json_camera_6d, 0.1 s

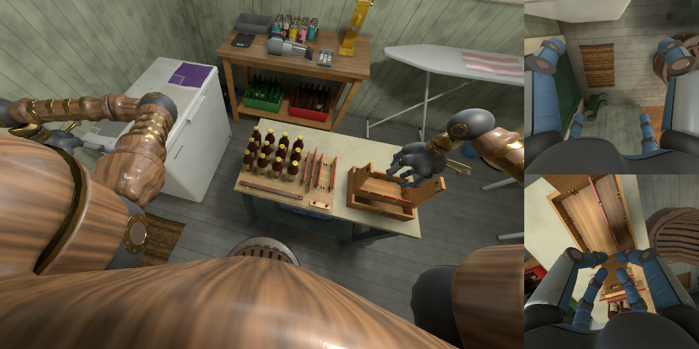R 547 5 703, 3 47 88, -99 13 -3, 28, tips 0 -24 179, 24 0 178, 0 24 179, -24 0 178. L -739 -43 745, 0 47 88, 90 -39 21, 195, tips 0 110 179, 110 0 179, 0 -110 179, -110 0 179. Base. Camera 879, 0 -46 -89
{"right": {"position": [0.547, 0.005, 0.703], "rotation": [0.131, 0.871, -0.474, -0.991, 0.130, -0.035], "gripper": 0.028, "thumb": [0.000, -0.024, 0.179], "index": [0.024, 0.000, 0.178], "middle": [0.000, 0.024, 0.179], "ring": [-0.024, 0.000, 0.178]}, "left": {"position": [-0.739, -0.043, 0.745], "rotation": [-0.445, -0.792, 0.419, 0.896, -0.394, 0.207], "gripper": 0.195, "thumb": [0.000, 0.110, 0.179], "index": [0.110, 0.000, 0.179], "middle": [0.000, -0.110, 0.179], "ring": [-0.110, 0.000, 0.179]}, "base": [0.000, 0.000, 0.000]}

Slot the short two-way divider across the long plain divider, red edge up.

{"right": {"position": [0.523, -0.019, 0.685], "rotation": [-0.030, 0.878, -0.479, -0.999, -0.014, 0.036], "gripper": 0.028, "thumb": [0.000, -0.024, 0.178], "index": [0.024, 0.001, 0.178], "middle": [0.000, 0.024, 0.178], "ring": [-0.024, 0.000, 0.178]}, "left": {"position": [-0.739, -0.043, 0.746], "rotation": [-0.444, -0.792, 0.419, 0.896, -0.394, 0.205], "gripper": 0.195, "thumb": [0.000, 0.110, 0.179], "index": [0.110, 0.000, 0.179], "middle": [0.000, -0.110, 0.179], "ring": [-0.110, 0.000, 0.179]}, "base": [0.000, 0.000, 0.000]}
